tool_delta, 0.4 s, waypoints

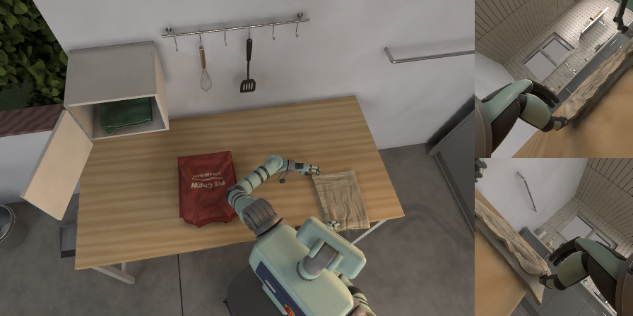R 447 1495 427, 64 69 33, 62 -72 31, 30, tips 13 18 105, 18 61 105, 3 61 105. L 384 1494 691, 72 69 -8, -68 73 7, 29, tips 12 -19 105, 18 -60 105, 3 -61 106. Base. Camera 2335, 0 89 46, 100 0 0

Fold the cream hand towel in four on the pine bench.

R500498498500500500501t500500500i500500500m500500500 L499499499499500500501t500500500i500500500m500500500 B500500500
